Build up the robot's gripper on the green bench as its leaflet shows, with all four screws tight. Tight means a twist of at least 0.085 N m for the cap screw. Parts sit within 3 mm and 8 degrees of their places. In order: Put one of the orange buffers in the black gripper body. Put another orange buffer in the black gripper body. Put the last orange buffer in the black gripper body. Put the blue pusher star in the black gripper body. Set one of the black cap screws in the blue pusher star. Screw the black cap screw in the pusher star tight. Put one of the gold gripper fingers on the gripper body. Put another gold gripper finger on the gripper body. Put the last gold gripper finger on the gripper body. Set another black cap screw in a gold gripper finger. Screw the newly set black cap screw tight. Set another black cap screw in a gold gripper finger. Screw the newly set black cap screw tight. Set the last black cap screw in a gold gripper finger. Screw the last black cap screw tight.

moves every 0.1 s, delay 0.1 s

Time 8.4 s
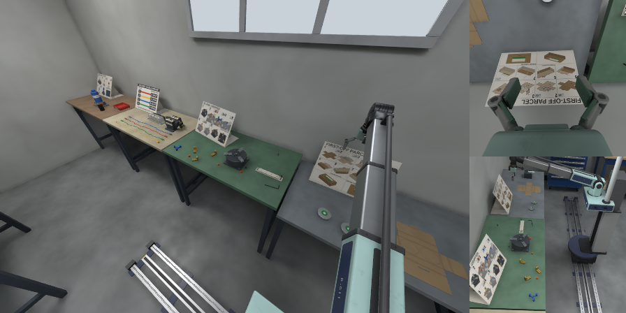C542 R664632412500600500416500554096e652580391 E533540

hold
B500502500
B500508500
B500517500
B500527500
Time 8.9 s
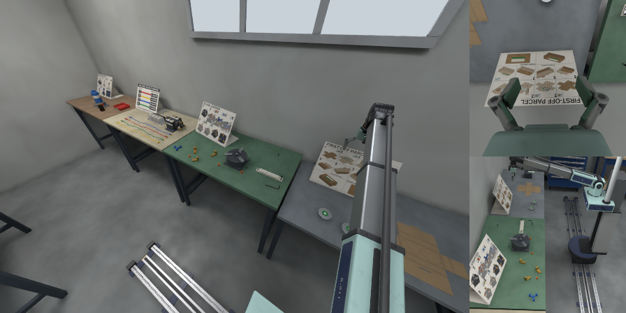C542 R663632413500600500416500554096e650580392 E533540

B500536500
B500543500
B500550500
B500556500
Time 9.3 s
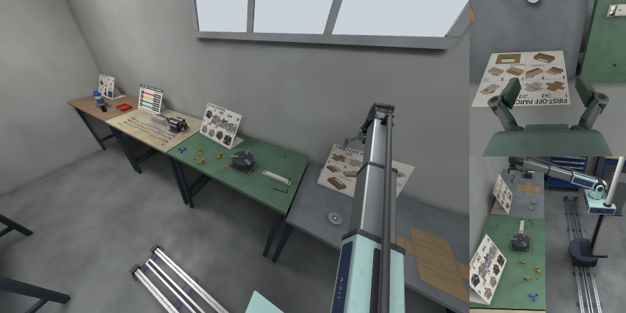C540 R659630413500600500416500554096e646579392 E533540

B500562499
B500567499
B500570500
B500572500
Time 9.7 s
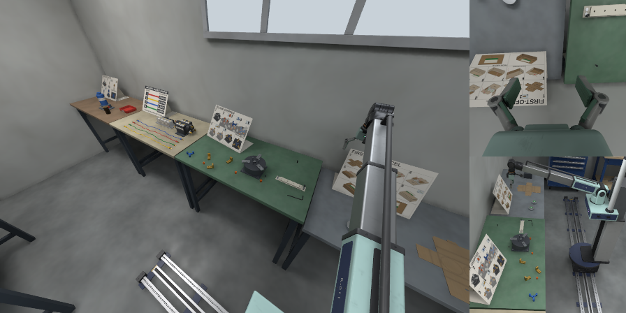C540 R660629423500600500416500554096e648578402 E533540

B500574500
B500574499
B500573500
B500571500
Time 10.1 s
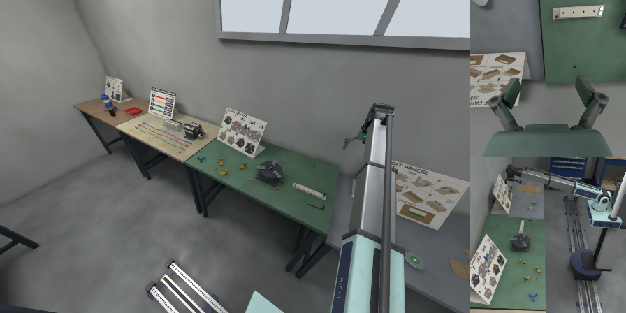C540 R656631420500600500416500554096e644580399 E533540

B500568500
B499564500
B499559500
B500553499
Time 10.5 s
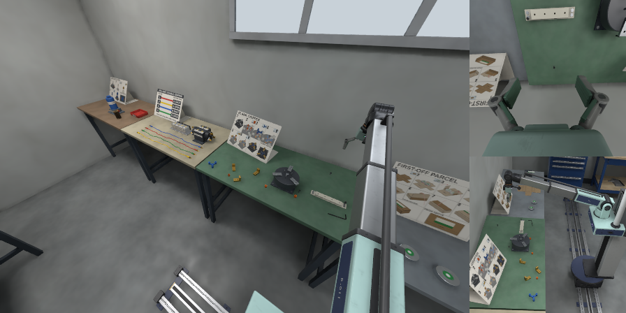C540 R659632418500600500416500554096e649581396 E533540

B501547499
B500539500
B499531500
B500522500
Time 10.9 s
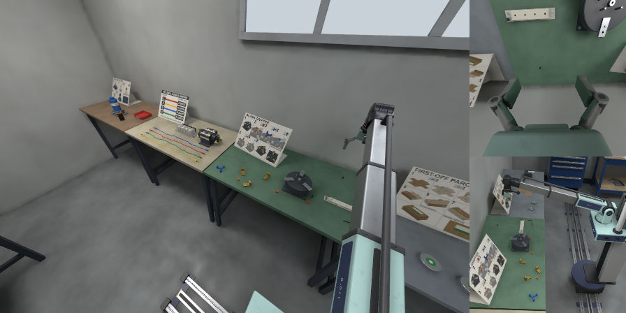C540 R665630421500600500415500553096e653578400 E533540

B500513500
hold
hold
hold
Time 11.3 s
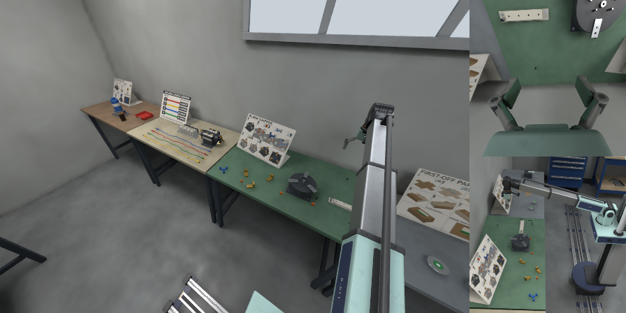C540 R662631419500600500415500553096e650580398 E533540

hold
hold
hold
hold
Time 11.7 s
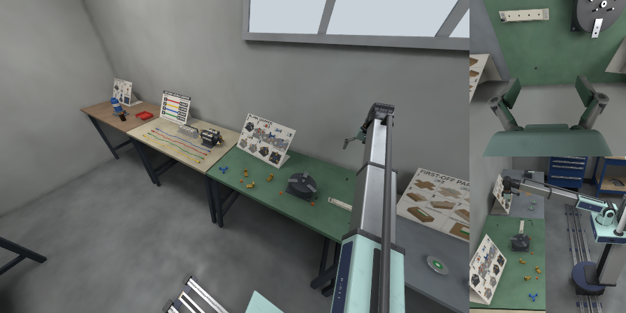C540 R662632420500600500415500553096e650580399 E533540

E496501
E476505
E445511
E413517
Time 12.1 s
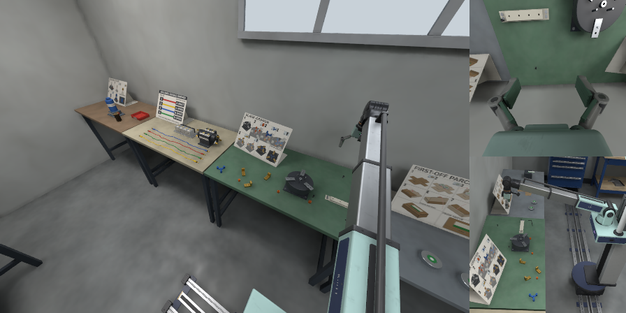C541 R662632419500600500415500553096e649581398 E530541

E393521
E394521
E416516
E449510
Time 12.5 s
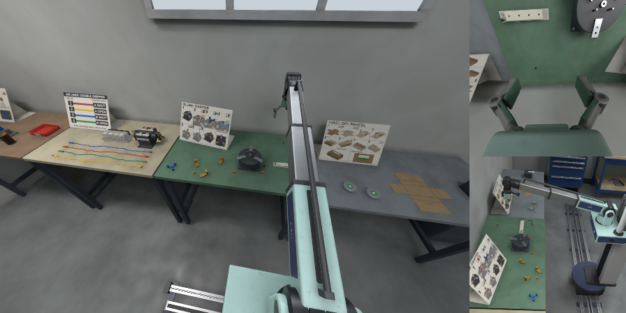C545 R577630467500600500401500516096e573578443 E504546

hold
hold
hold
hold
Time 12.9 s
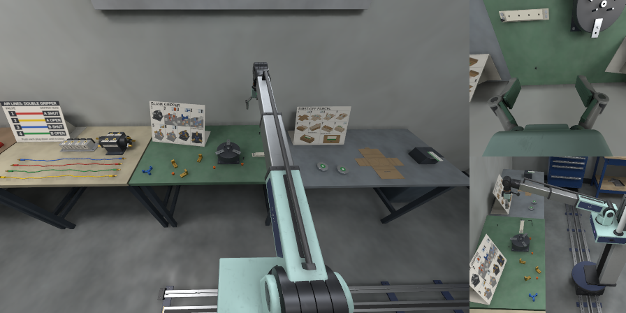C547 R533631476500600500400500498096e534579452 E499547

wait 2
R496508489500497500460
R491517477500493500460
R485529461500486500460
R481536452500480500460
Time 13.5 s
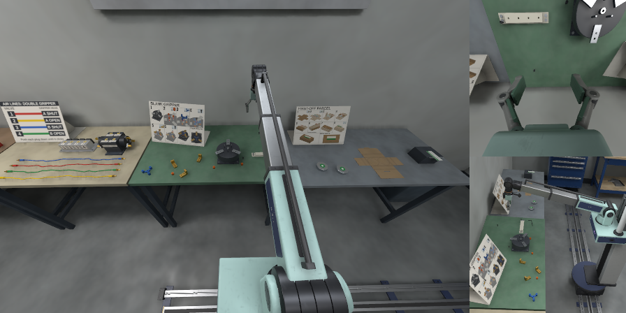C547 R529634468500600500400500492057e530582444 E499547

R479541446500475500472
R478542443500471500500
R477542443500469500500
R477543443500468500500
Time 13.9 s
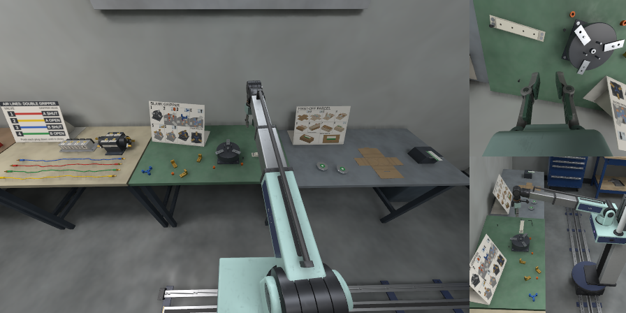C547 R523648453500600500407500464030e526594431 E499547

R478543444500469500500
R479545445500471500500
R481548450500475500500
R483550457499480500500
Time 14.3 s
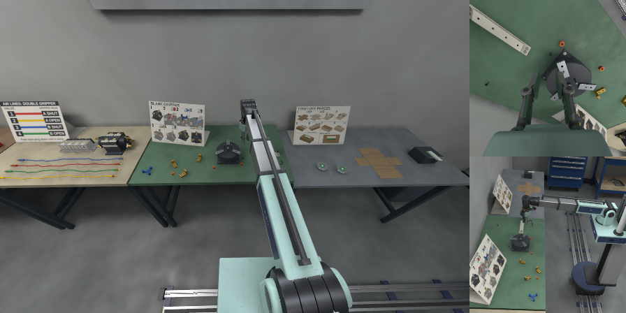C547 R515666432500600500429500430030e518611407 E499547

R488548471499487500500
R494542484
R498533494
R499524499
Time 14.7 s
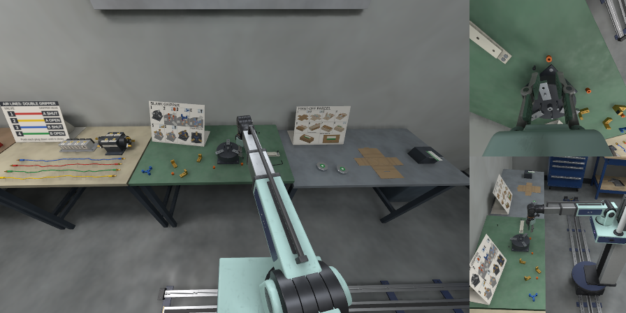C547 R512681424500600500437500422030e516624399 E499547

R500514500
hold
hold
hold
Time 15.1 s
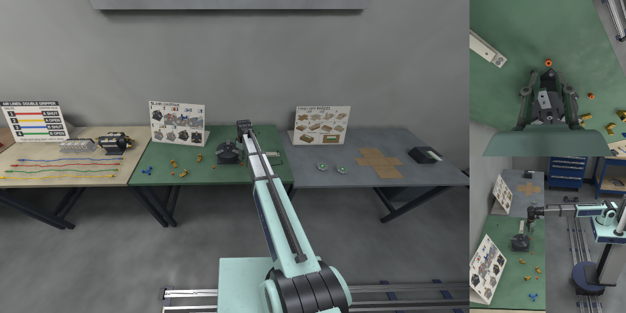C547 R511683423500600500436500423030e515626398 E499547

hold
R500509498500499500500
R500518497
R500525497
R500526499
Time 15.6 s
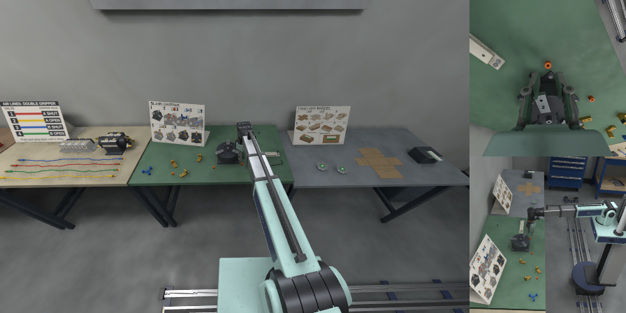C547 R512689423500600500438500422030e516631399 E499547

R500525500
R500522500
R500518500
R500514500
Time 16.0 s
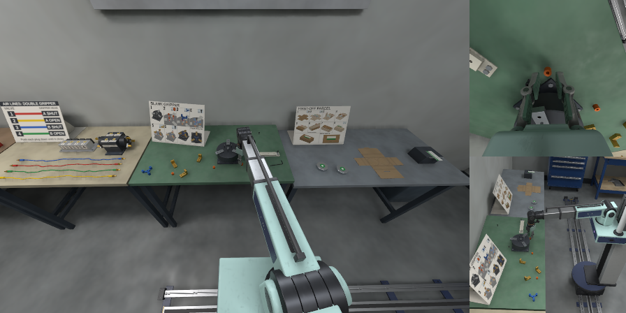C547 R511696422500600500437500423030e515637398 E499547

R500511500
R500510500
R500507500
hold
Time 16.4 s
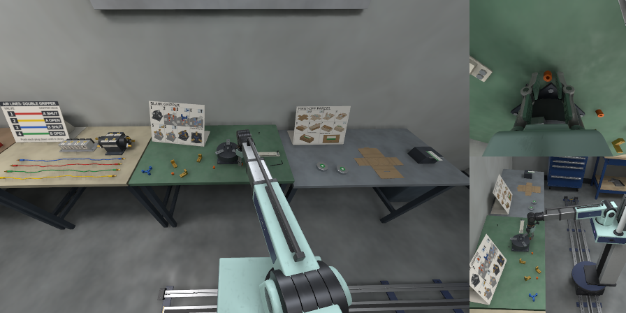C547 R512701423500600500438500422030e516641399 E499547

hold
hold
R500500500500500500480
hold
hold
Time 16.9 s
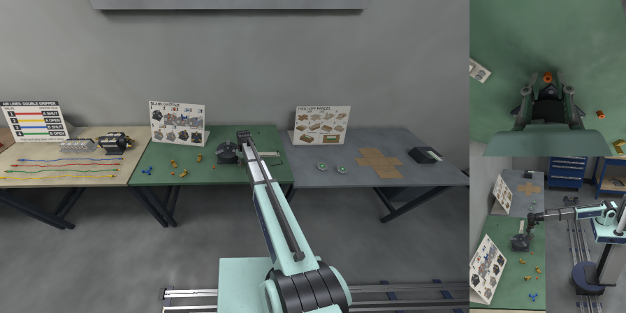C547 R512701423500600500438500422027e516642399 E499547

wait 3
R500500500500500500495
hold
hold
R500493500
R500485500
R500479500
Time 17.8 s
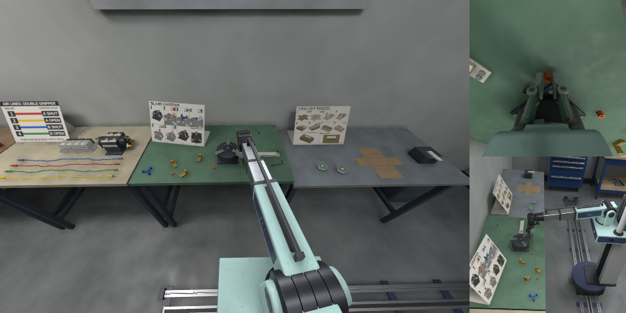C547 R512701423500600500438500422014e516641399 E499547

R500477500
R500471500
R499463501500501500500
R492453504500505500500
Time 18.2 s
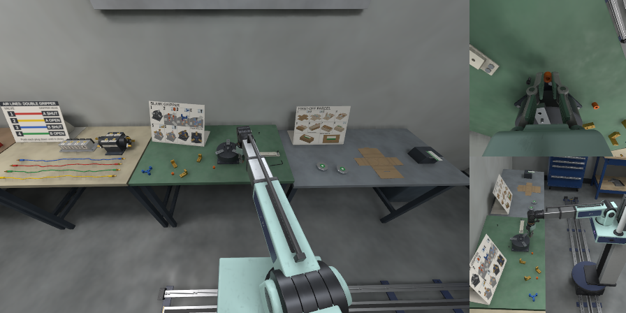C547 R511691422500600500437500423014e515633398 E499547

R482449510500512500500
R467457518500529500500
R456472525500544500500
R451486527500548501500
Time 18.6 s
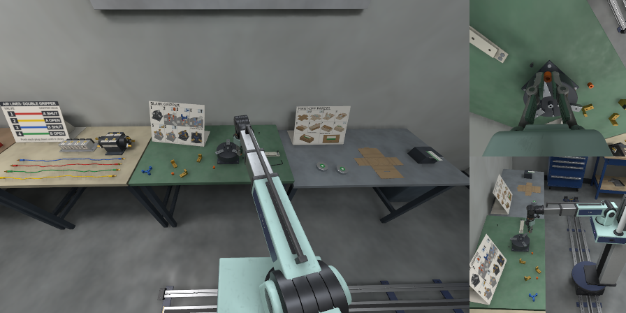C547 R507676426500600500428500431014e512620402 E499547

R454495526500541501500
R465503519500525501500
R477509513500512500500
R489509506
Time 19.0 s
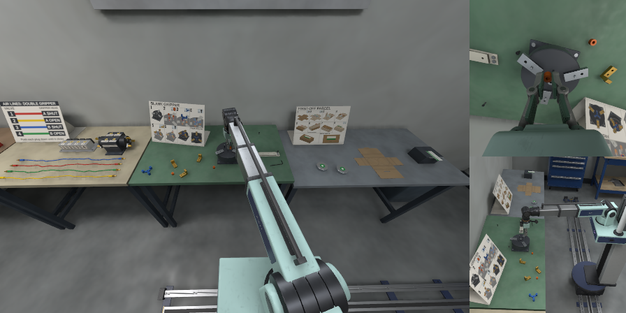C547 R491673435500600500403500474014e498617411 E499547

hold
hold
hold
R500501500
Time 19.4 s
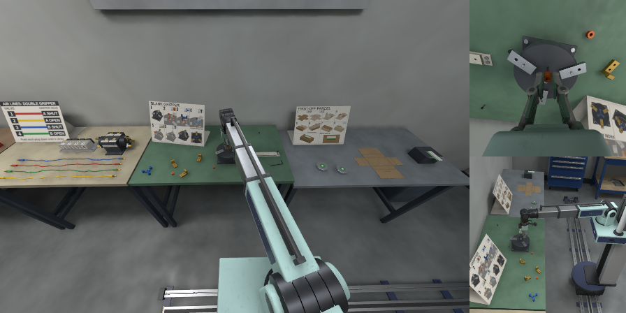C547 R488675436500600500403500477014e495619412 E499547

R500503500
R500504500
R500504500
R500505500
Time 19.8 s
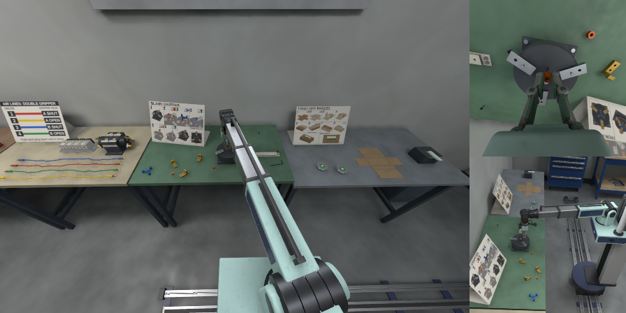C547 R488676436500600500403500477014e495620412 E499547

R500506500
R500507500
R500507500
R500506500
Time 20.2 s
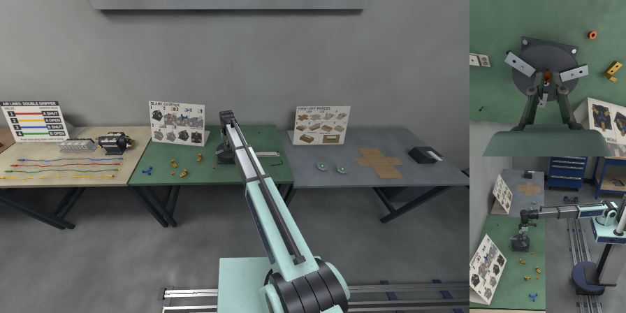C547 R488678436500600500403500477014e495622412 E499547

R500506500
R500506500
R500507500
R500507500
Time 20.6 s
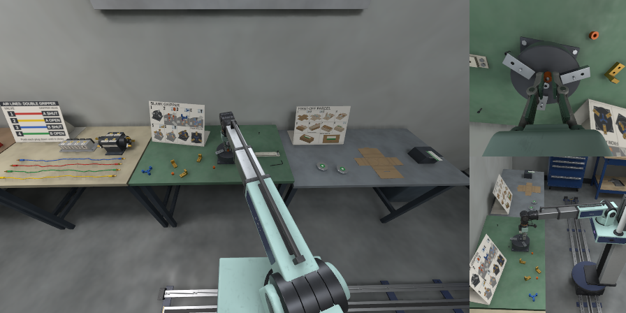C547 R488681436500600500403500477014e495624412 E499547

R500507500
R500506500
R500506500
R500505500
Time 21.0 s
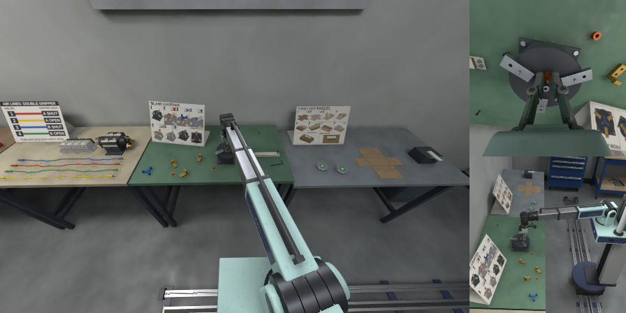C547 R488683436500600500403500477014e495626412 E499547

hold
R500502500
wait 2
R500501500500500500510
R500501500500500500507
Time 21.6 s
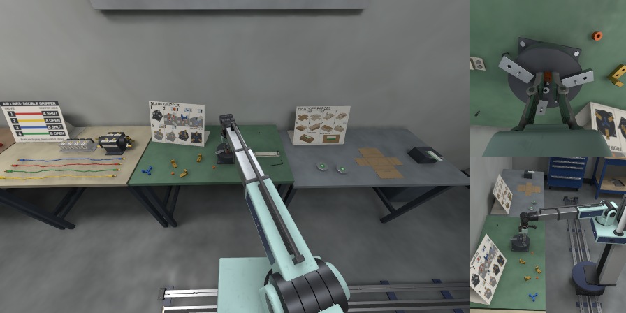C547 R488684436500600500403500477014e495627412 E499547

hold
hold
hold
hold
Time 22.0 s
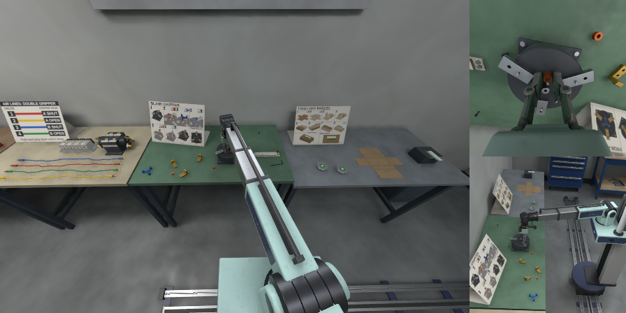C547 R488684436500600500403500477021e495627412 E499547

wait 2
R500492500
R499484499
R494475495500501500500
R487473488500502500500
R472480476500505500500
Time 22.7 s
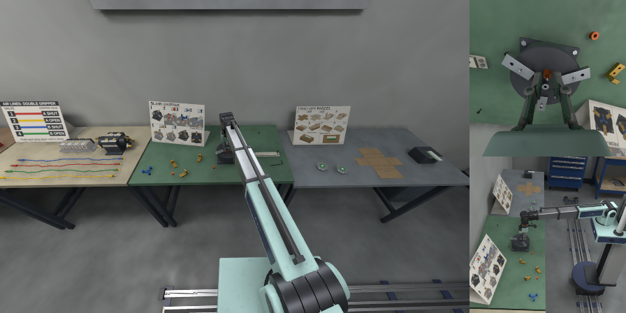C547 R487678435500600500403500477022e494621411 E499547

R459494465500508500509
R452511459500511500500
R453523459500513500500
R463534467500512500500
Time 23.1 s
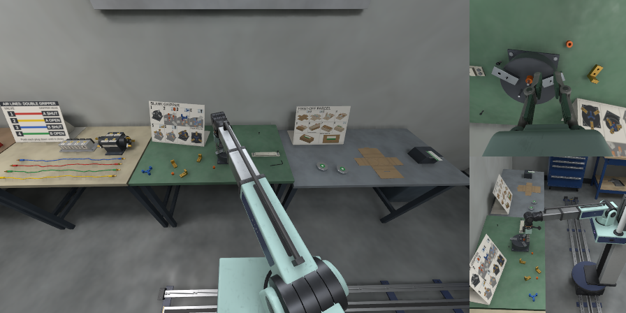C547 R476676425500600500401500485022e485620402 E499547

R474540477500509501500
R485538488500505501500
R493530495
R498518499
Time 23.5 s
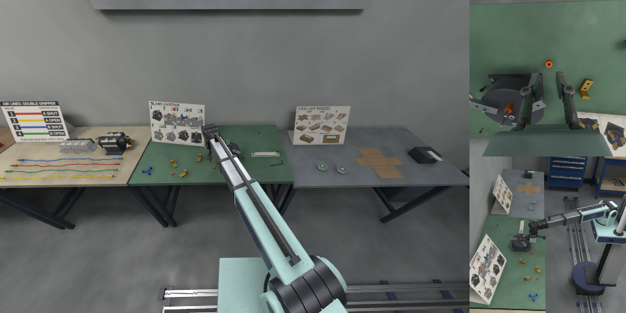C547 R465688416500600500400500497031e476631393 E499547

hold
R500502500
hold
hold
R500506500
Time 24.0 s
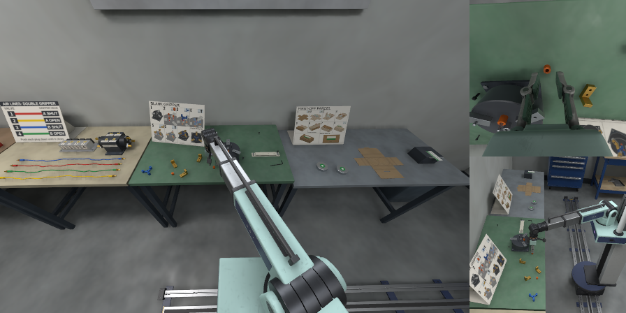C547 R465693416500600500400500497031e476635393 E499547

R501513500
R501519500
R501519500
R500516500
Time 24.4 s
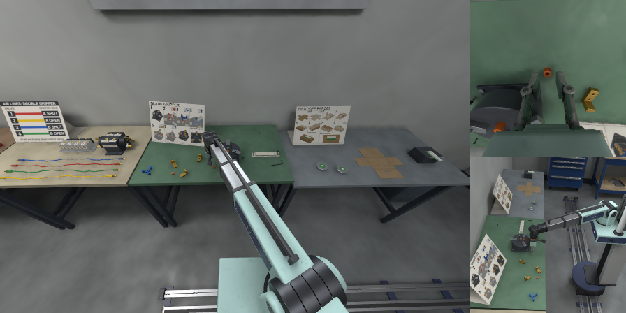C547 R465697415500600500400500497031e476638393 E499547

R500511500
R500507500
hold
hold
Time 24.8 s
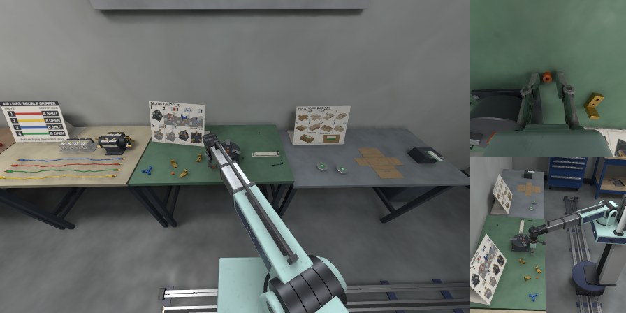C547 R464700415500600500400500499031e474640392 E499547

hold
R500500500500500500480
hold
hold
hold
